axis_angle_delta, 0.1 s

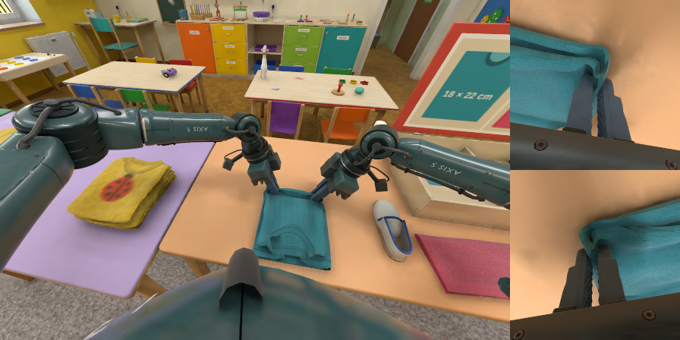R 419 -192 27, 5 41 -91, -97 24 6, 8. L 447 -79 27, -17 -38 -91, 97 -24 -7, 7. Base. Head -3 45. Camera 110 -4 446, 71 -4 -71, -5 -100 0

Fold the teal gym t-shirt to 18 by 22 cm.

right position: 0.4 0.0 0.2; rotation: 0.00 0.00 1.00 0.5; gripper: 0.6
left position: 0.3 0.1 0.1; rotation: -0.04 -0.71 0.71 0.7; gripper: 0.4
base: 0.0 0.0 0.0
head: 0.1 0.0
